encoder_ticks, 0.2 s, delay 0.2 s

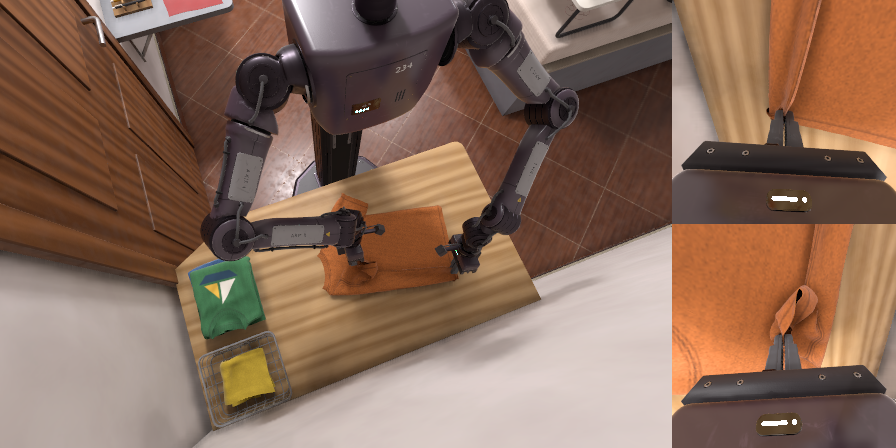R joints 62 38 -115 107 -40 -52 60, 377 -126 35, 38 -3 -93, 92 -9 38, 2. L joints 46 42 -80 85 -42 -30 9, 512 165 32, 31 -13 -94, -92 19 -34, 2. Torso joints 846. Base. Camera 528 -253 1159, -24 10 -96, 35 94 1
2759,2475,737,3266,1589,1452,2729,2,2574,2528,1142,3015,1573,1701,2155,2,846,0,0,2048

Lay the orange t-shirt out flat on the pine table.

2754,2473,734,3268,1594,1446,2729,0,2569,2540,1141,3022,1579,1705,2149,0,846,0,0,2048
